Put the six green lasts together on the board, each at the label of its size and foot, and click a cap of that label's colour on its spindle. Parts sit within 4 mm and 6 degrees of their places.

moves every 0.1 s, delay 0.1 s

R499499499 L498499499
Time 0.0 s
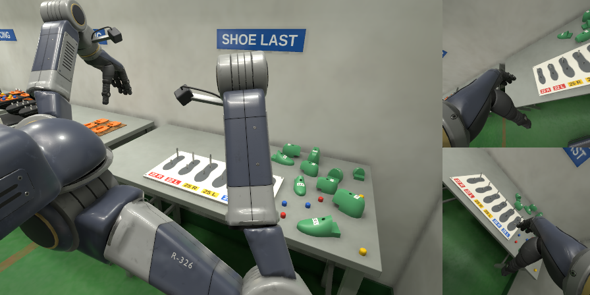C527 R509563367500600500520500598096t515488623i521606624m504606625r487607622l472604602e515568290 L420541430500600500481500402096t515512623i521394624m504394625r487393622l472396602e417545353

R499497499 L499497499
R498490499e500491500 L499490499e500491500
R498481499e500483500 L498482499e500483500
R498475499e500477501 L498476499e500477501
R498474499e501476501 L498474499e500476501
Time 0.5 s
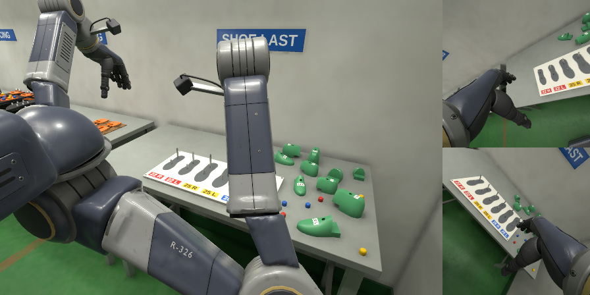C527 R509557367499600500520500598096t515488623i521606624m504606625r487607622l472604602e515564290 L420536430500600500481500402096t515512623i521394624m504394625r487393622l472396602e417541353

R499475499e501476501 L498475499e500476501
R499478500e500480501 L499479499e500480500
R499485500e498485499 L499486499e501484498
L499494499
hold
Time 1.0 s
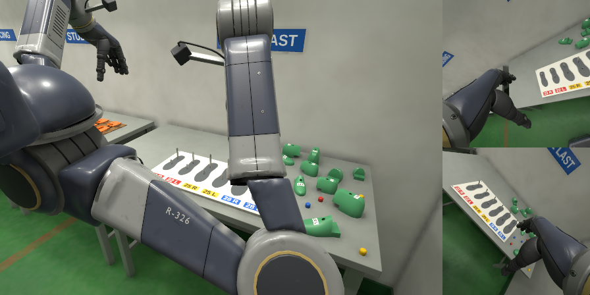C527 R509547367500600500520500598096t515488623i521606624m504606625r487607622l472604602e515552290 L420525430500600500481500402096t515512623i521394624m504394625r487393622l472396602e417529353

hold
R499498499
hold
hold
Le498509511
L498499499e497515517
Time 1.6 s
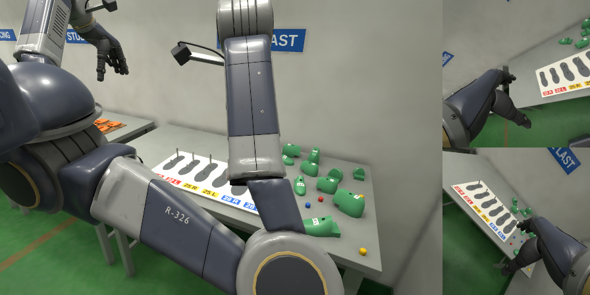C527 R509547367499600500520500598096t515488623i521606624m504606625r487607622l472604602e515552290 L420525430500600500481500402096t515512623i521394624m504394625r487393622l472396602e417529353

Le496515519
Le497509514
hold
hold
hold
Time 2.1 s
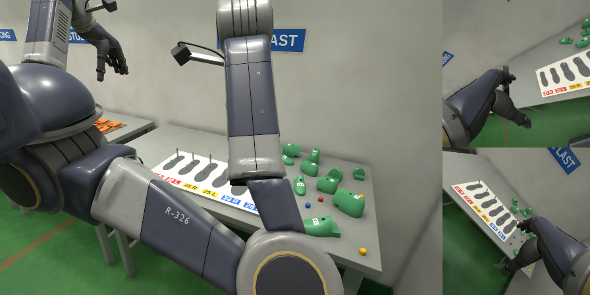C527 R509547367499600500520500598096t515488623i521606624m504606625r487607622l472604602e515552290 L420525430499600500481500402096t515512623i521394624m504394625r487393622l472396602e415535360

hold
hold
B502499499
B507498495
B514495489
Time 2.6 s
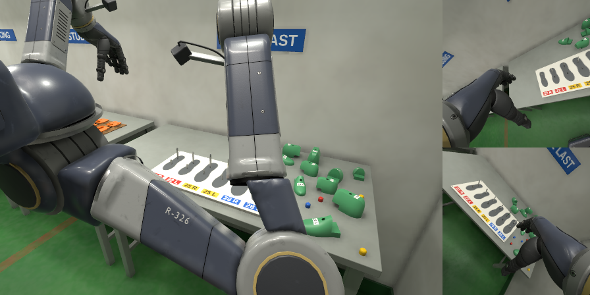C527 R509547367500600500520500598096t515488623i521606624m504606625r487607622l472604602e515552290 L420525430500600500480500402096t515512623i521394624m504394625r487393622l472396602e415534360

B522492484
B529489479
B536486474
B542483469
B546481466
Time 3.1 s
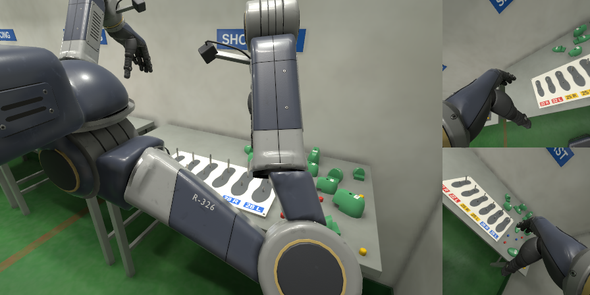C527 R522547371500600500527500596096t515488623i521606624m504606625r487607622l472604602e521552294 L438525441500600500473500404096t515512623i521394624m504394625r487393622l472396602e426534370

B550480463
B554479460
B557478457
B558476456
B559476456
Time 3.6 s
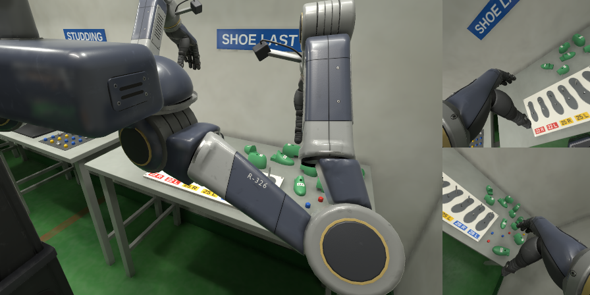C527 R549547377500600500542500591096t515488623i521606624m504606625r487607622l472604602e535552300 L476525459500600500459500409096t515512623i521394624m504394625r487393622l472396602e453534389

B559476457
B558477457
B556478458
B553479461
B548480464
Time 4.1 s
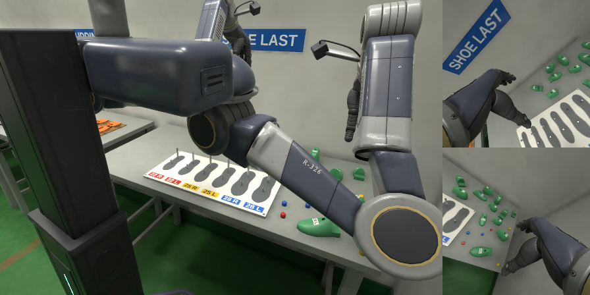C527 R578547378499600500556500583096t515488623i521606624m504606625r487607622l472604602e552552304 L520525471499600500444500417096t515512623i521394624m504394625r487393622l472396602e485534406

B544483468
B538485471
B532488476
B526490481
B519493486
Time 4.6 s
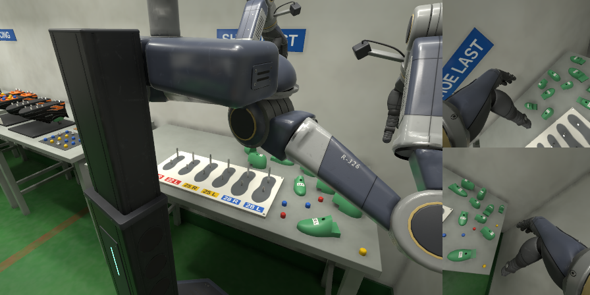C527 R598547376499600500565500576096t515488623i521606624m504606625r487607622l472604602e564552305 L551525474499600500435500424096t515512623i521394624m504394625r487393622l472396602e510534414

B511496491
hold
hold
hold
hold
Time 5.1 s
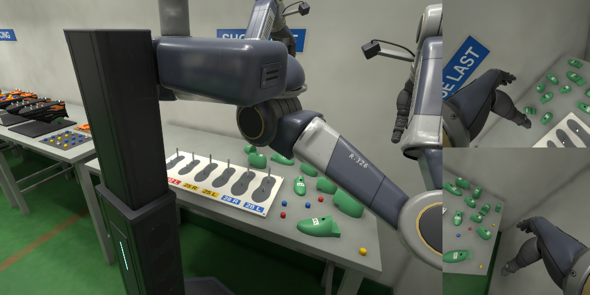C527 R601547375499600500566500575096t515488623i521606624m504606625r487607622l472604602e567552305 L556525474500600500434500425096t515512623i521394624m504394625r487393622l472396602e516534416

hold
hold
hold
hold
hold
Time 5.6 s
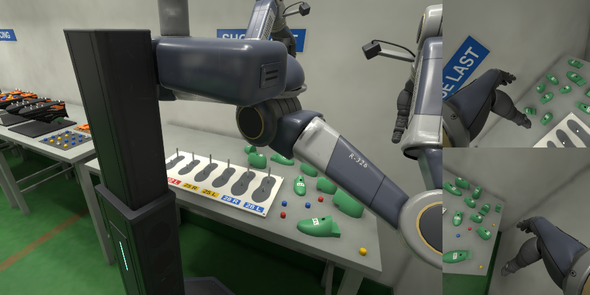C527 R601547375499600500566500575096t515488623i521606624m504606625r487607622l472604602e567552305 L556525475499600500434500425096t515512623i521394624m504394625r487393622l472396602e516534416

R498499500 L499499500
L502498499501502500500
L505496497504505500500
L509494493506508499500e500505501
L513492489508511499500e501508505
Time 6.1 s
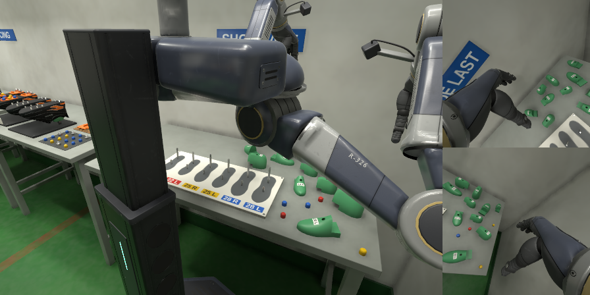C527 R601547375499600500566500575096t515488623i521606624m504606625r487607622l472604602e567552305 L558524474500600503431502427096t515512623i521394624m504394625r487393622l472396602e516534416

L516490486510514500500e501507505
L520490483513516500500e501507504
L524490478515519501500e500510503
L527492472516523502500e500510504
L529495466517525503500e500511506
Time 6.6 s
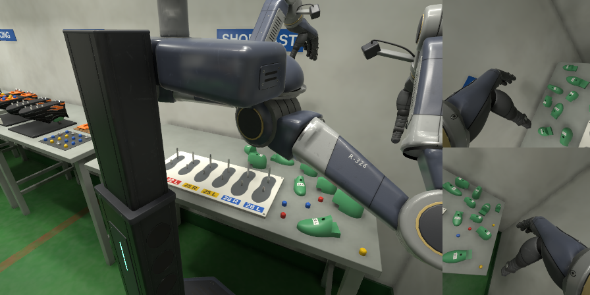C527 R601547375499600500566500575096t515488623i521606624m504606625r487607622l472604602e568552305 L570519465502596527412515456096t515512623i521394624m504394625r487393622l472396602e517539418

L531501460519527504500e500513506
L532507454520530505500e500514507
L531515449520532507500e500513507
L529524445520533509500e499514508
L526536442520533511500e499515509
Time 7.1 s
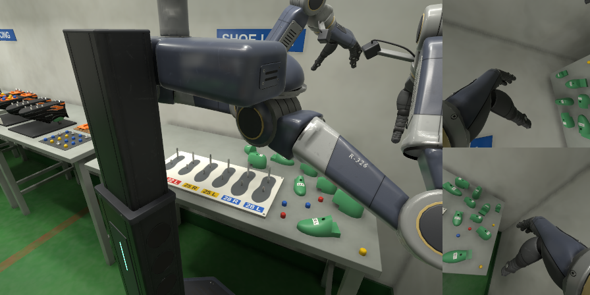C527 R601547375499600500566500575096t515488623i521606624m504606625r487607622l472604602e567552305 L588521445513583554401511508096t515512623i521394624m504394625r487393622l472396602e517545421

L522547441519534513500e499514509
L516555443517535514500e498515508
L509562446515534516500e498513510
L501565452511531517500e499509512
L495562459506528517500e499506512
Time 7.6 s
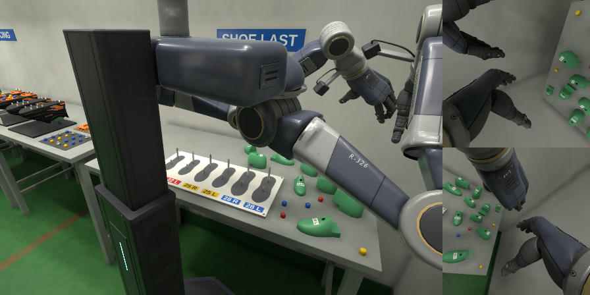C527 R601547375499600500566500575096t515488623i521606624m504606625r487607622l472604602e567552305 L601547415532568566427474563096t515512623i521394624m504394625r487393622l472396602e516553426

L489557466502525517500e499505509
L485549472499522516500e500502510
L482541476496518516500e501497511
L480533480493515516500e501495511
L479525484492513515500e502494510
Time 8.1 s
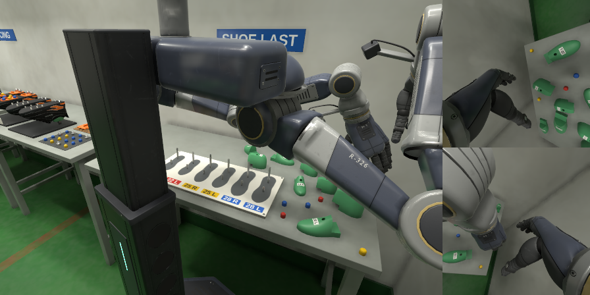C527 R601547375499600500566500575096t515488623i521606624m504606625r487607622l472604602e567551306 L595579395536579551476455586096t515512623i521394624m504394625r487393622l472396602e516554432

L479519487491511514500e502493510
L480514488490509514500e502490509
L481510490490508513500e501491508
L482507492490507512500e500493508
L484504493490505511500e500493507
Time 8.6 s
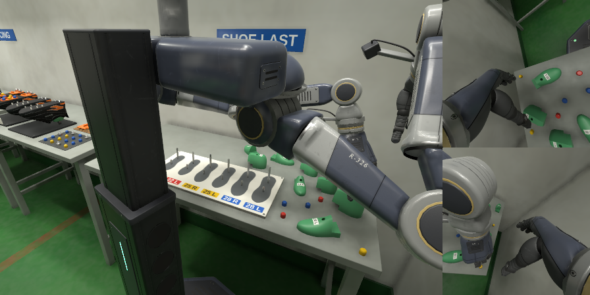C527 R601547375499600500566500575096t515488623i521606624m504606625r487607622l472604602e567551306 L584589387522593530503469595096t515512623i521394624m504394625r487393622l472396602e516551437

L486502495490504510500e500493507
L487501495490503508500e501493508
L489500496491502507500e501494506
L491498497492502507500e500494503
L492497498493502506500e500495502
